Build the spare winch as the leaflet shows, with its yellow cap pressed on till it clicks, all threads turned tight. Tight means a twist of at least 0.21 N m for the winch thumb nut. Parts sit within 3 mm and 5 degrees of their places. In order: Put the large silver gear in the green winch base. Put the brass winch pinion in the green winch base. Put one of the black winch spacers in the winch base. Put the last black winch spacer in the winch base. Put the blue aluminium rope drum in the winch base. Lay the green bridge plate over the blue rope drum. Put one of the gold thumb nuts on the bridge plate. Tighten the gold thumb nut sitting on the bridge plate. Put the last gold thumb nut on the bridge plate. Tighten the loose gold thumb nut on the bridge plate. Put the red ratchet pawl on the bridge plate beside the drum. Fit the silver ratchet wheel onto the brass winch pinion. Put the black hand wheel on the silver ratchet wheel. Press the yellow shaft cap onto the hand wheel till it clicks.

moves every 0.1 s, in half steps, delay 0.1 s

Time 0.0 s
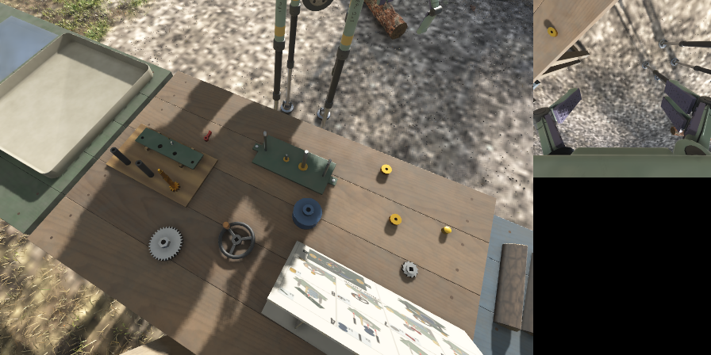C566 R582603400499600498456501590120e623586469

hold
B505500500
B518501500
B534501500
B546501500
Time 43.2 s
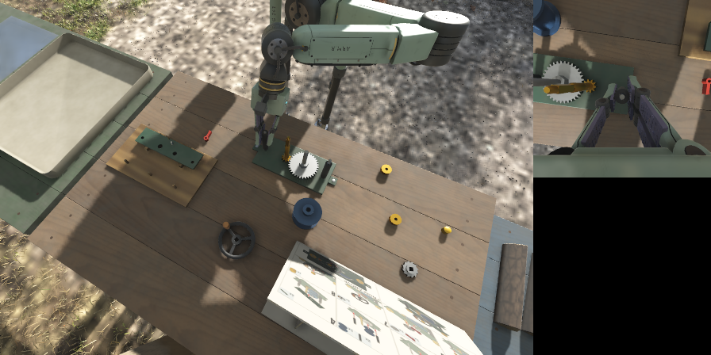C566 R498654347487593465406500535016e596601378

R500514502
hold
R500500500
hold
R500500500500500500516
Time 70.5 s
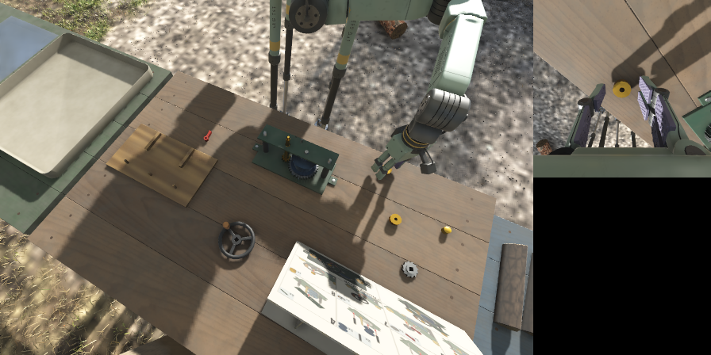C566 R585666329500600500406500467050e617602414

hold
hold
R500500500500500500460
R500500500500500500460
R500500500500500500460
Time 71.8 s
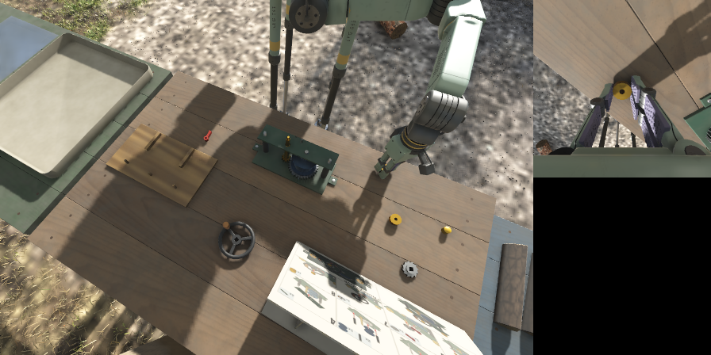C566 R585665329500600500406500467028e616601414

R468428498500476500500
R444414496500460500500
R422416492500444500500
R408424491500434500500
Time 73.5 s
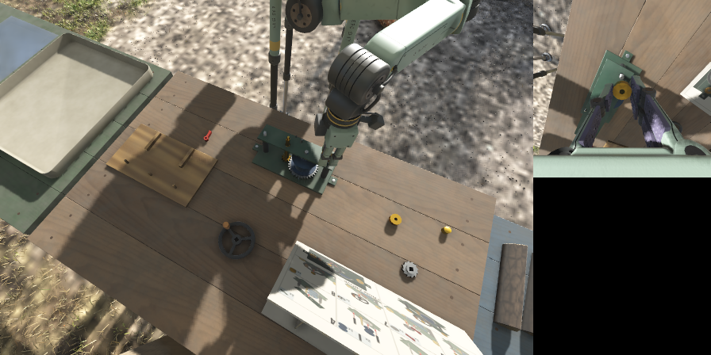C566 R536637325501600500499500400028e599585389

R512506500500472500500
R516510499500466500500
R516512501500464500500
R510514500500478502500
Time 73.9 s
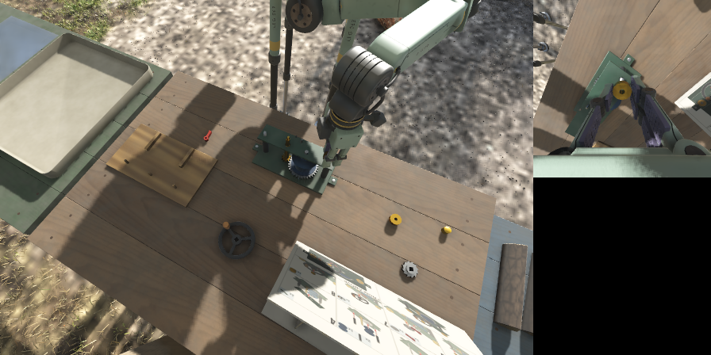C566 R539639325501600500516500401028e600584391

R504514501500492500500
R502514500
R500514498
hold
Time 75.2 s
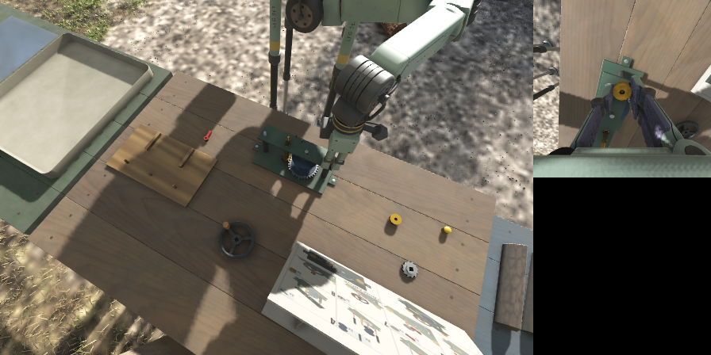C566 R540643325500600500461500408027e602592390

R498502500500622500500
R498502500500622502500
R498502500500624500500e500506498
R498502500500622500500
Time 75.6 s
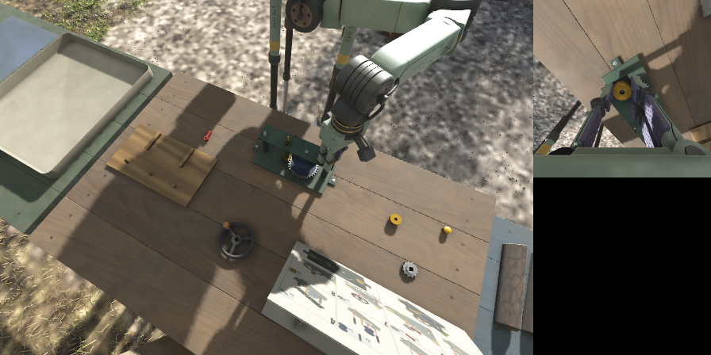C566 R540643325500600500404500472027e603597388

R500502502500620500500e502506500
R500502502500622500500e500496502
R500502502500620500500
R500502502500622500500e500506498
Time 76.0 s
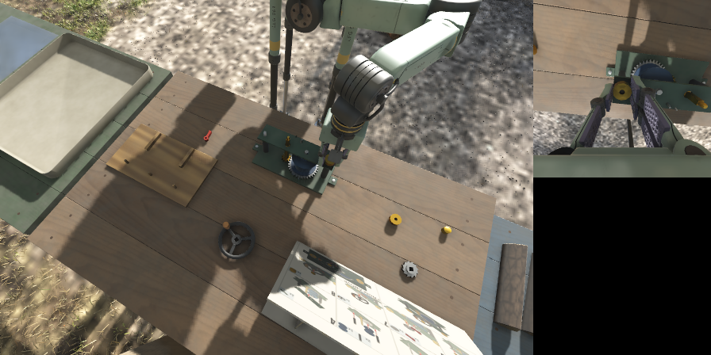C566 R539643325500600500417500556027e603597388

R502502502500620500500e500494502
R502502502500620500500
R502502502500618498500e500494502
R502502500500620498500e500494502
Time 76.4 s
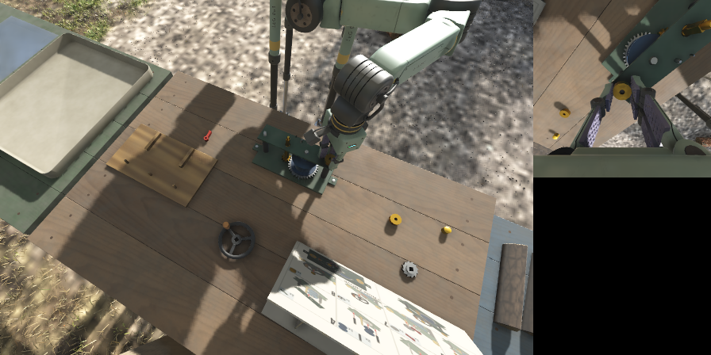C566 R539643325500600500480500598027e603597388

R502502500500622500500
R504502501500622500500e500496502
R504502501500620498500
R504502501500620498500e500506498
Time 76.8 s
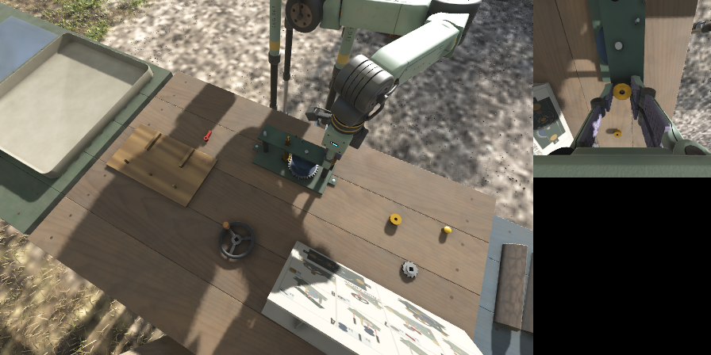C566 R539643326500600500571500571027e603597388

R502502498500622500500e500500500
R502502498500620500500
R502502498498612500500e501514496
R502502498500570500500
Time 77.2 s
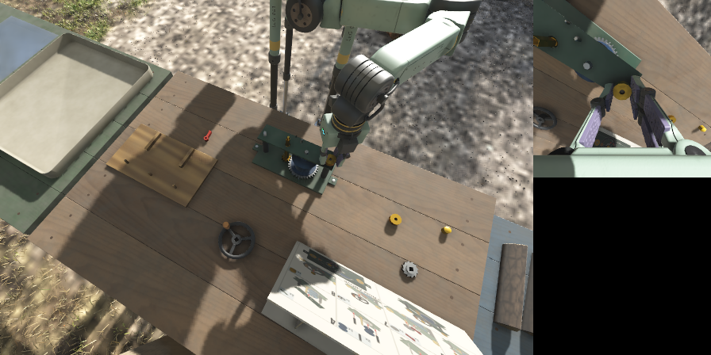C566 R540643326500600500600500491027e603599388

R502502498500526500500
hold
hold
R500502498500500500511
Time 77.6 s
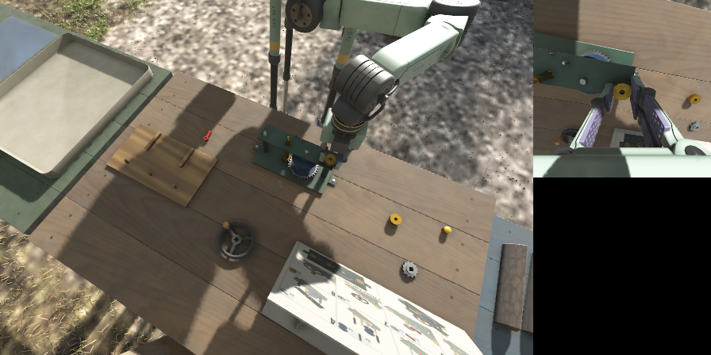C566 R540643326500600500595500470027e603599388

hold
hold
hold
R500498500498490500500
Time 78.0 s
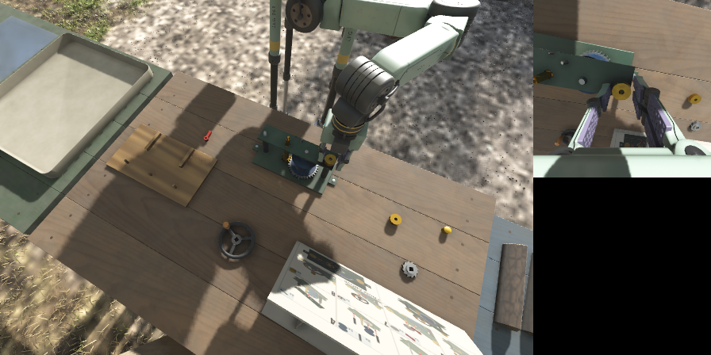C566 R540643325500600500595500470038e603599388

R500498500500452500500
R500500498500410500500
R500500498500388500500
R500500500500386500500
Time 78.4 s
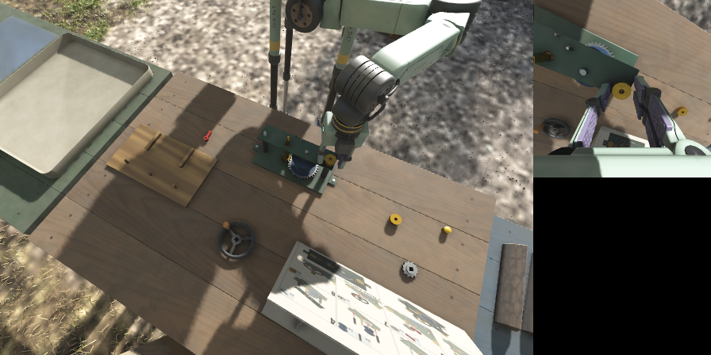C566 R540643325500600500600500503038e603597388

R500500500500386500500
R498500500500386500500
R500498500500386500500
R500500500500384500500
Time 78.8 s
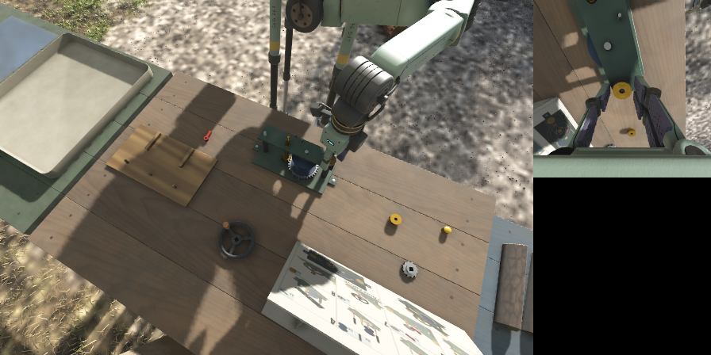C566 R540643325500600500564500577038e602590390

R500500500500384500500e499490504
R500500500500382500500
R500500500500386502500e502506500
R500500500500384500500e502502502
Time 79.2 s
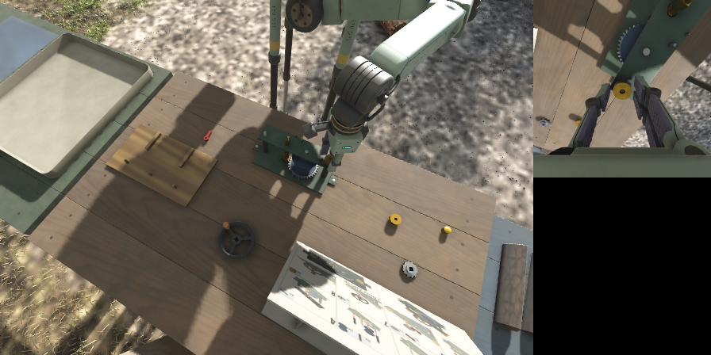C566 R540643325500600500474500597038e601586391

R500500500500386500500e502508498
R500500500500384500500e500500500
R500500500500386500500e502500502
R502500500500384500500e500500500
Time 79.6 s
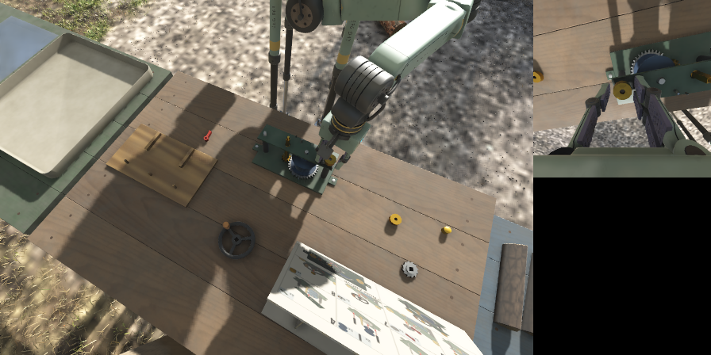C566 R540643325500600500411500545038e601587391

R500500500500384500500e500494502
R500500500500384500500e502506498
R500500500500384500500
R500500500500382500500e500504498
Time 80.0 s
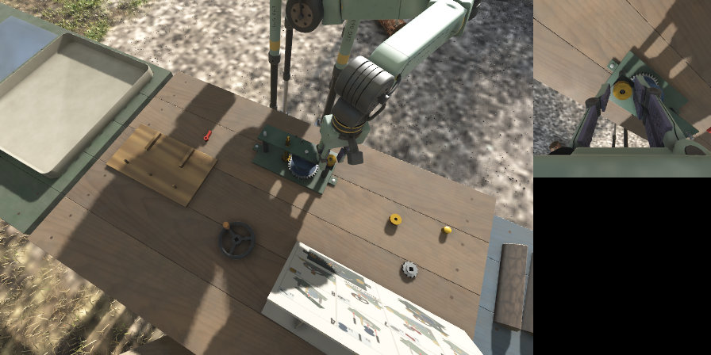C566 R540643325500600500407500464038e601587391

R500500500500382500500e500500500
R498500500500384500500e500506498
R500500500500384500500e500500500
R500500500500392500500
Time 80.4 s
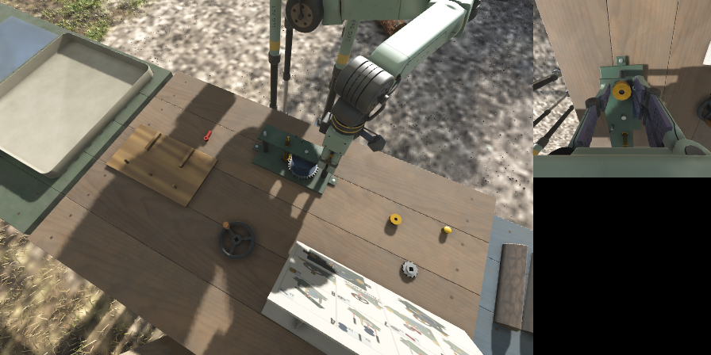C566 R540643325500600500456500410038e601587391

R502500500500432500500
R500500500500472500500
hold
hold
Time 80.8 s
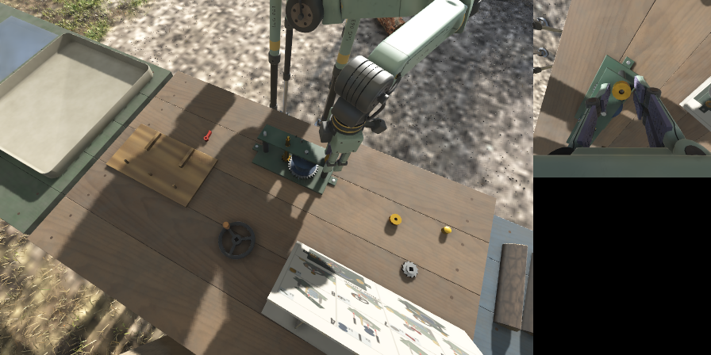C566 R540643325500600500507500400038e601584392

R500500500500502500462
hold
hold
hold
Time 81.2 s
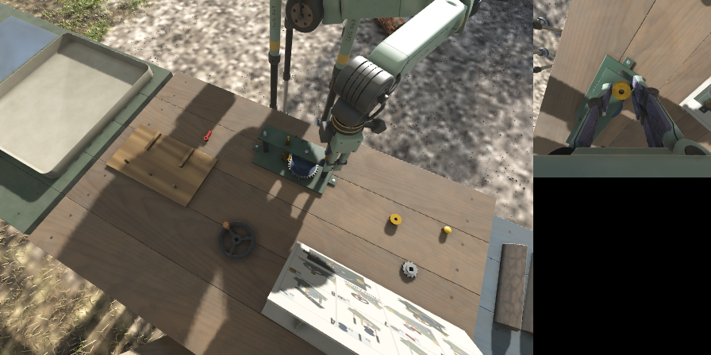C566 R540643326500600500507500400028e601585392

hold
hold
R500500498500508500500
R500500498500548500500
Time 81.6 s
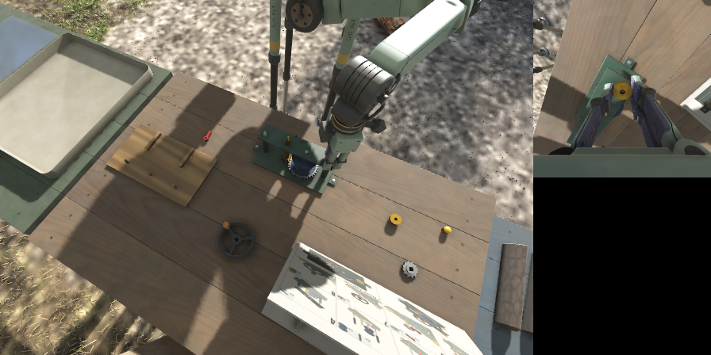C566 R540643326500600500506500400027e601585392

R500500498500594500500
R500500498500614500500e508542487
R500500498500620500500
R500500498500622500500
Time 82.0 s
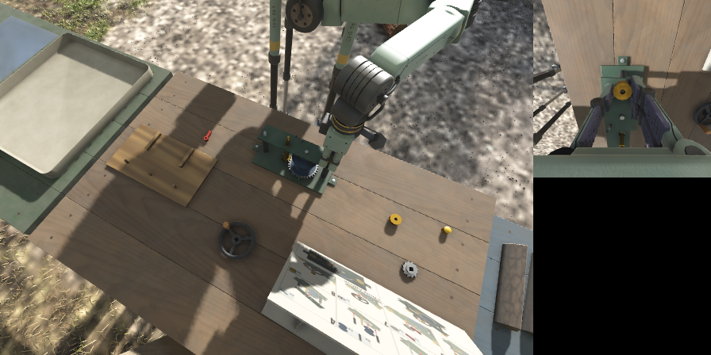C566 R540643325500600500434500425027e602592390

R498500500500618500500
R498500500500618500500
R500500500500620500500e502510498
R500500500500620500500e500500500
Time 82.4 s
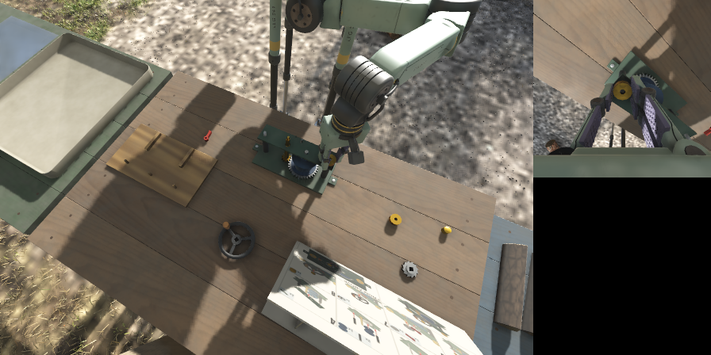C566 R540643325500600500400500502027e603597388

R500500500500622500500
R500500500500622500500e500494502
R500500500500618500500
R500500502500620500500e500500500
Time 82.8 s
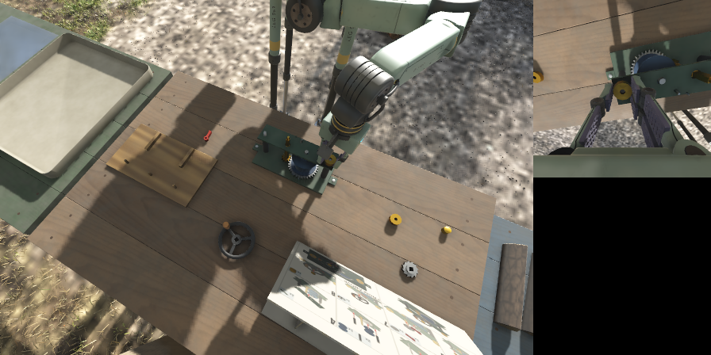C566 R540643325500600500438500578027e603597388

R500500502500620500500e500494502
R500500502500622500500
R502500500500620500500e500500500
R502500500500618500500e500494502
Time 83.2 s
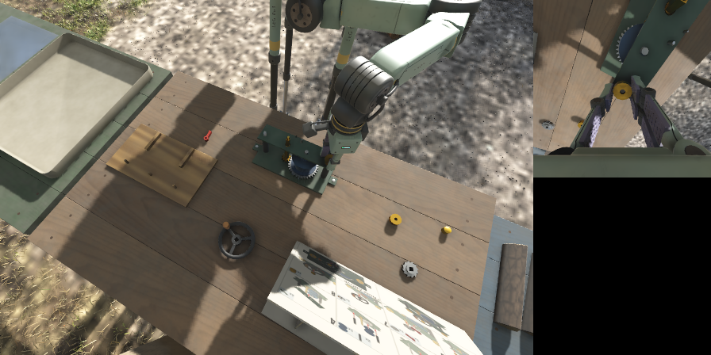C566 R540643325500600500520500598027e603597388

R502500500500622500500
R502500500500622500500e498496500
R502500500498622500500e500496502
R502500500498620500500
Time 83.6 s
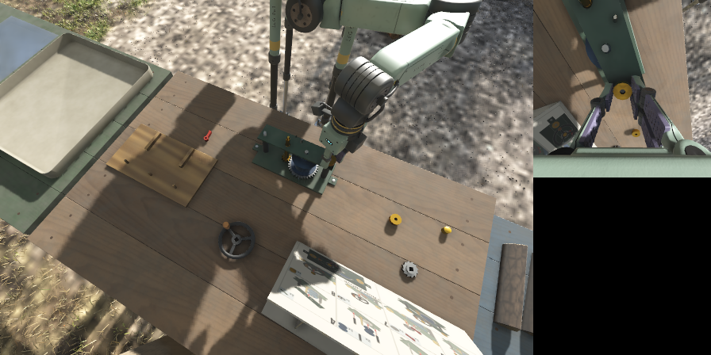C566 R539643325500600500589500546027e603597388

R502500500500620500500e500500500
R502500498500622500500e500492502
R502500498498612500500
R502500498498570500500
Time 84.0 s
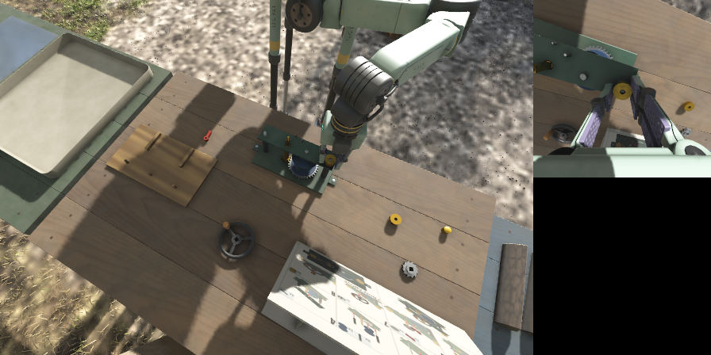C566 R540643325500600500593500463027e603598388

R502500498500528500500
hold
hold
R502500498498498500511
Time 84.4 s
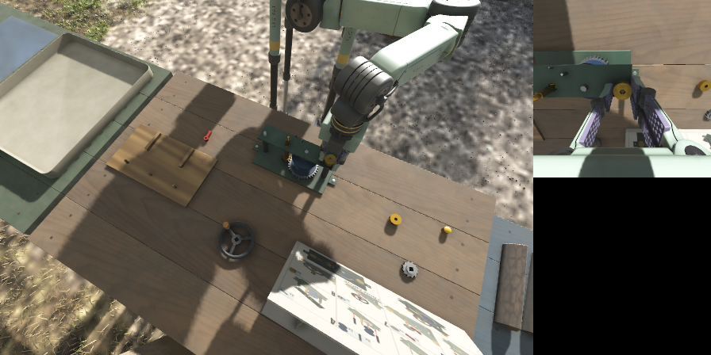C566 R540643326500600500588500452027e603599387

hold
R500500498500500500500
hold
R500500500500492500500
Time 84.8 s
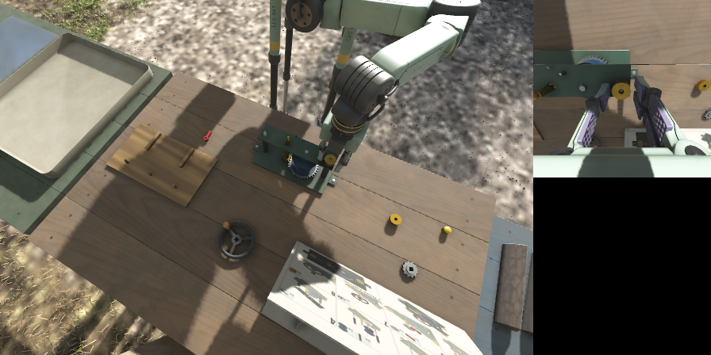C566 R540643325500600500588500452038e603599388

R500500500500450500500
R500500500500408500500
R500500500500386500500
R500500500500382500500
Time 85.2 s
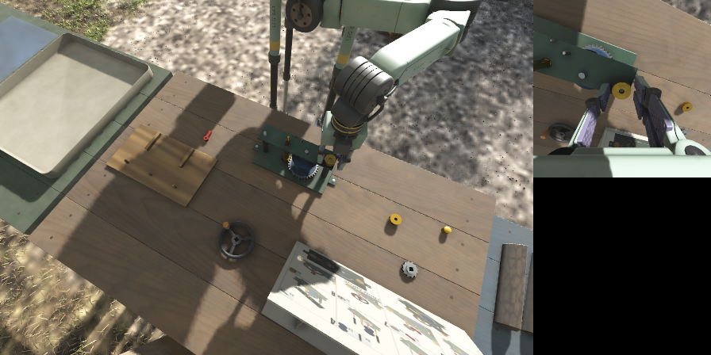C566 R540643325500600500600500506038e603595389

R500500500500382500500e496462513
R500498500500380502500
R500498500500382500500
R500500500500380500500e497488504
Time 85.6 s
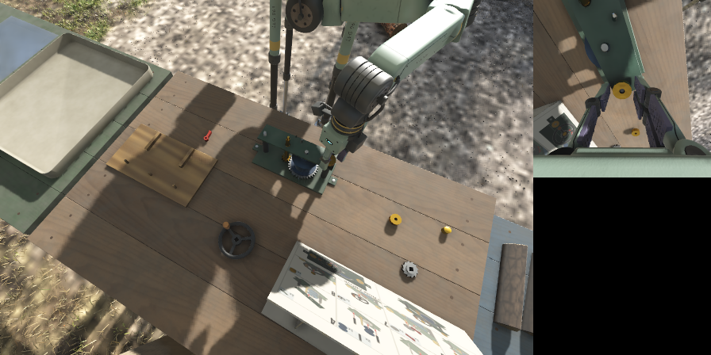C566 R540643325500600500560500580038e601587391

R500500500500382500500e500496502
R500500500500380502500e502504500
R500500500500382500500e502500502
R500500500500380500500e500496502
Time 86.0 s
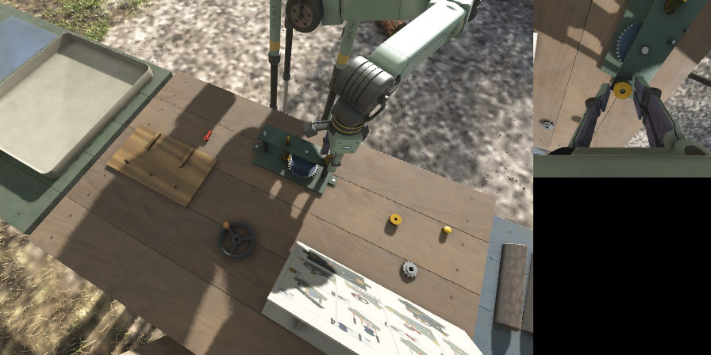C566 R540643325500600500478500597038e601587391

R500500500500382500500e500500500
R500500500500382500500e500496502
R500500500500380500500e502506498
R500500500500380500500
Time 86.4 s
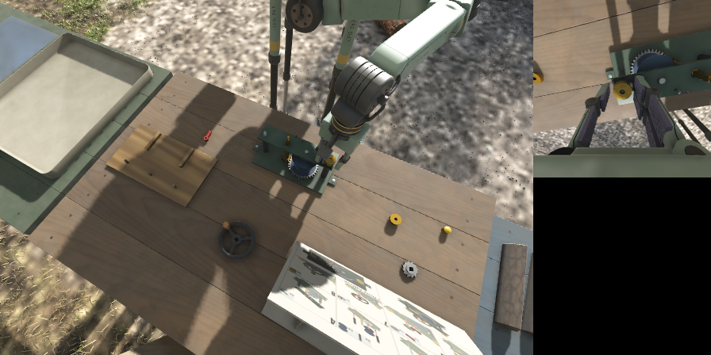C566 R540643325500600500411500546038e601587391

R500500500500382500500e502504500
R500500500500380500500e500502500
R500500500500380500500e503512496
R500500500500380500500e500500500
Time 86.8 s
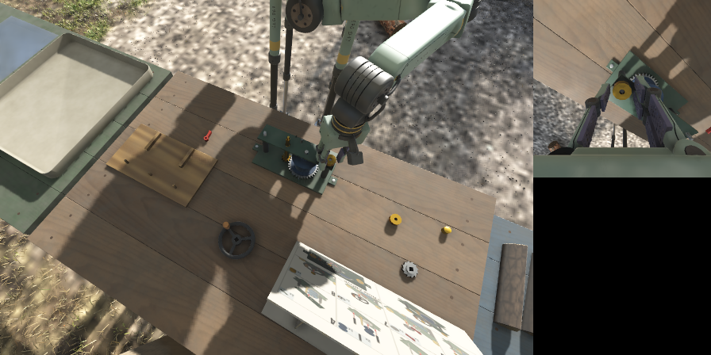C566 R540643325500600500404500472038e601587391

R500500500500382500500e500500500
R500500500500380500500e500500500
R500500500500380500500e500494502
R500500502500388500500e500506498
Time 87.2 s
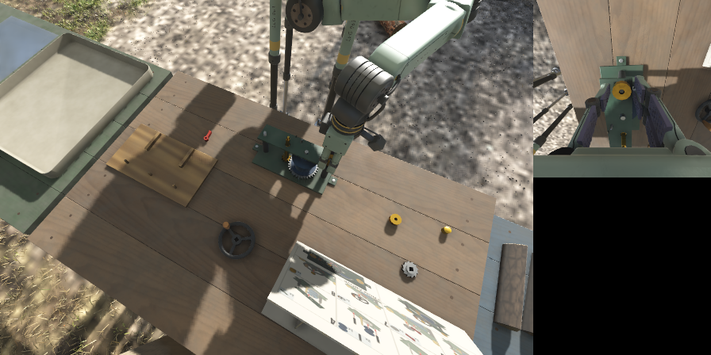C566 R540643325500600500470500405038e601587391

R500500502500430500500
R500502500500472500500
hold
hold
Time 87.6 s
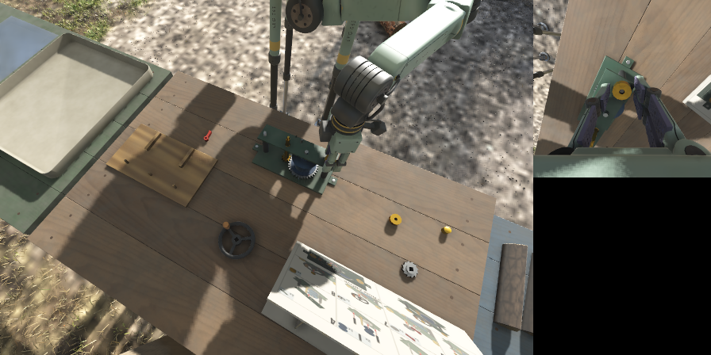C566 R540643325500600500501500400038e602588391

R500500500500502500461
hold
hold
hold
hold
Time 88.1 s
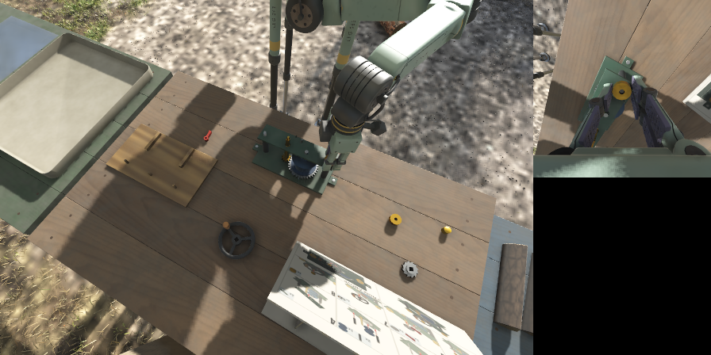C566 R540643325500600500501500400028e602588391

hold
R500500498500508500500
R500498498500548500500
R500498498500592500500
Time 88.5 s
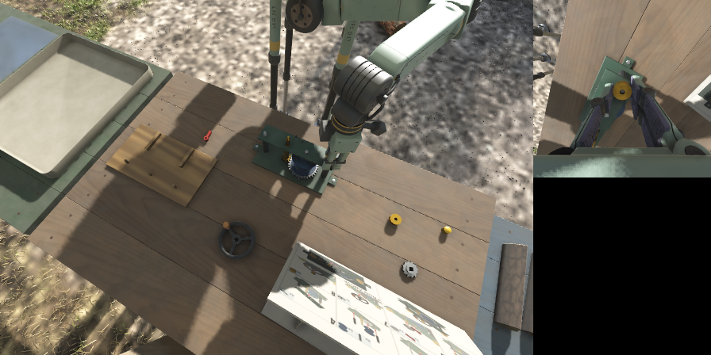C566 R540643325500600500495500400027e602589391

R500498498500616500500e506540487
R500498500500620500500
R498498500500620500500
R498500500500620500500
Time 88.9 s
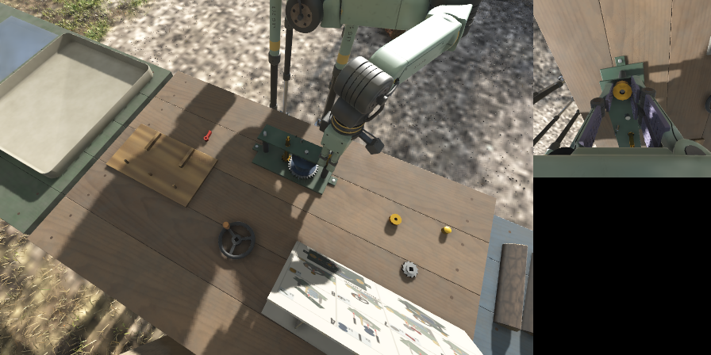C566 R540643325500600500423500437027e603596388

R500500500500620500500e502504500
R500500500500620500500
R500500500500622500500e500498500
R500500500500622500500e500494502
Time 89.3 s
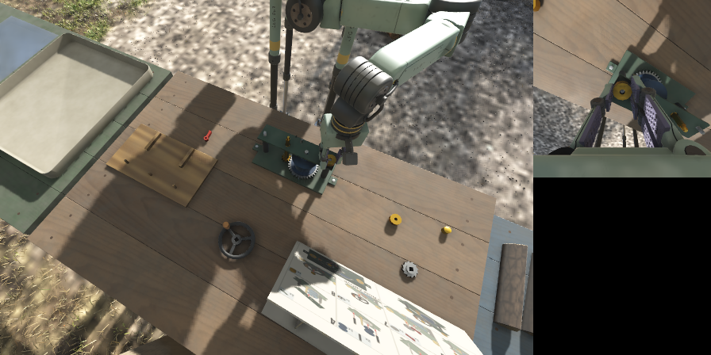C566 R540643325500600500402500518027e603598388

R500500500500622500500
R500500500500618500500e500500500
R500500500500622500500e500494502
R502500500500622500500
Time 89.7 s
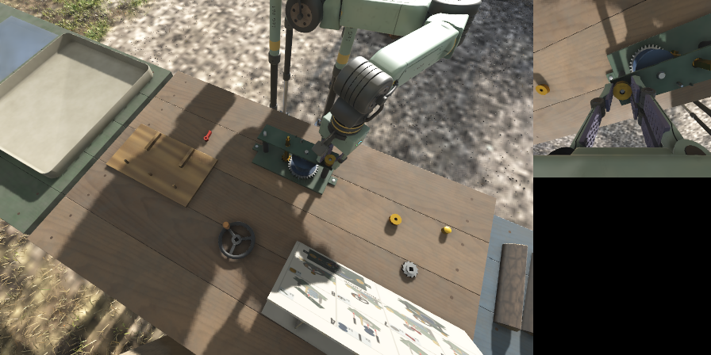C566 R540643325500600500442500582027e603598388

R502500500500620498500e498496500
R502500500500620498500e500492502
R502500500500620500500
R502500500500620500500e500496502
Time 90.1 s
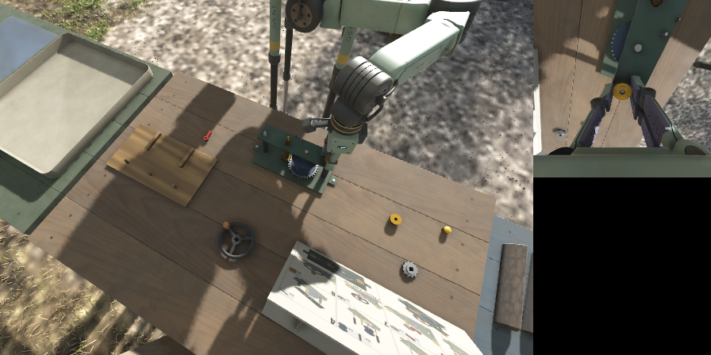C566 R539643325500600500537500593027e603598388

R502500498500622500500
R502500498500620500500e500508498
R502500498500620500500e500492502
R502500498498620500500
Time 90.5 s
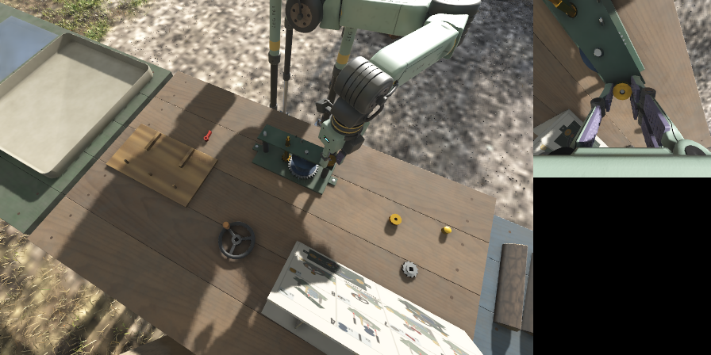C566 R540644325500600500591500541027e603599388

R502500498498620500500
R500500498498612500500
R500500498500572500500
hold
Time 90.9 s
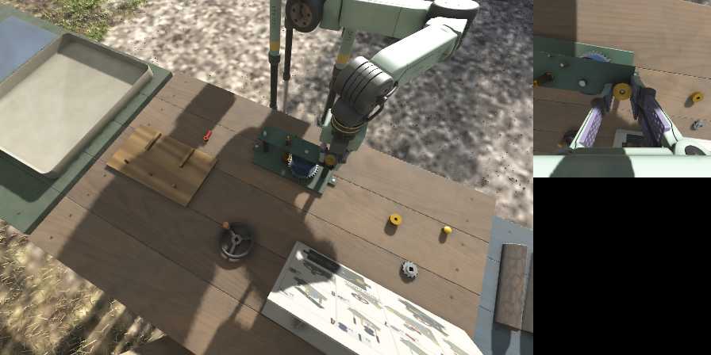C566 R540644326500600500587500451027e603602387

hold
hold
R500500498498500500511
hold
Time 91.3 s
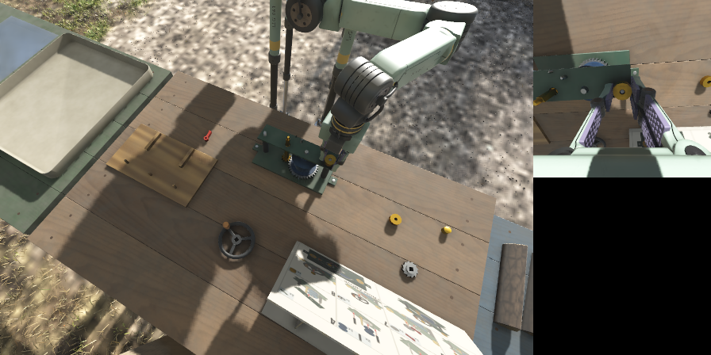C566 R540644326500600500585500447027e603602387

hold
hold
hold
hold
R500500500500474500500e499486504
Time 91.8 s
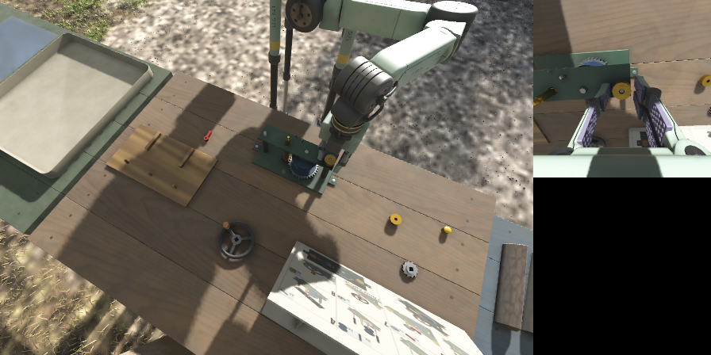C566 R540644325500600500585500447038e603602387

R500500500500426500500
R500498500500394500500
R500498500500382500500
R500500500500380502500
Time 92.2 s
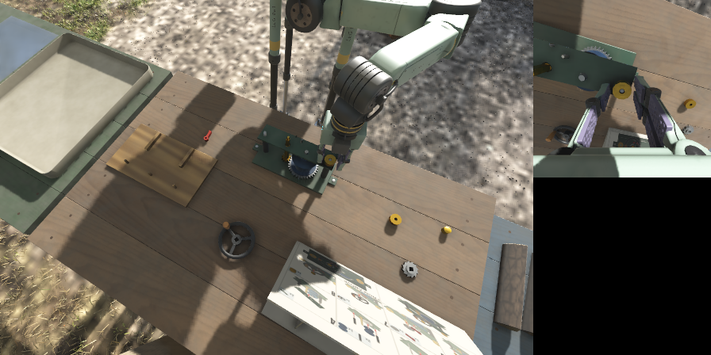C566 R540643325500600500599500489038e603598388

R500500500500380502500
R500500500500380500500
R500500500500380500500e492460511
R500500500500380500500
